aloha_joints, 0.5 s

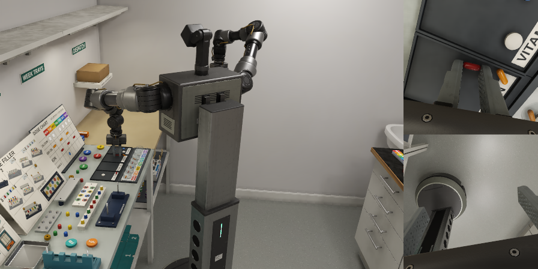R joints -35 136 29 103 -66 32 135, 484 -446 1287, 0 0 -100, 0 -100 0, 110. L joints 77 21 -112 74 -61 -4 -64, 554 215 917, 0 0 -100, -47 -88 0, 21. Torso joints 924. Base. Camera -1284 973 1932, 73 -55 -41, -58 -81 5
[1.347, 0.366, -1.959, 1.287, -1.069, -0.077, -1.118, 0.19, -0.602, 2.368, 0.505, 1.800, -1.153, 0.552, 2.357, 1.00, 0.924, 0.000, 0.000, 0.000]

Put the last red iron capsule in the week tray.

[1.367, 0.372, -1.897, 1.374, -1.146, -0.111, -0.894, 0.15, -0.602, 2.367, 0.504, 1.800, -1.153, 0.552, 2.356, 1.00, 0.924, 0.000, 0.000, 0.000]
